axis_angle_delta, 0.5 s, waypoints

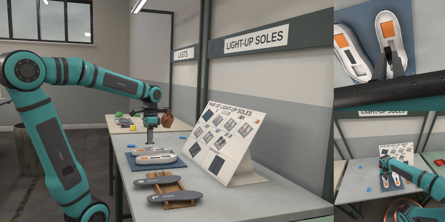R 390 44 79, 0 -1 -100, 39 92 -1, 13. Camera -291 -914 398, 62 77 -15, 78 -63 2

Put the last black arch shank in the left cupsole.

position: 0.2 0.6 -1.4; rotation: 0.85 -0.40 -0.35 0.3; gripper: 0.9
